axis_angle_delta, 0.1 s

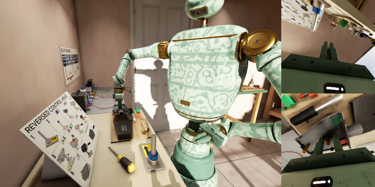R 311 -412 83, -1 -3 -100, 59 81 -3, 30. L 272 152 105, 99 -17 0, 17 97 -19, 7. Base. Camera 764 396 455, -60 -75 -28, -78 62 -1

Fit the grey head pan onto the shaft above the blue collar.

right position: 0.0 0.0 0.0; rotation: 0.10 -0.99 -0.07 0.1; gripper: 0.0
left position: 0.0 0.0 0.0; gripper: 0.0
base: 0.0 0.0 0.0
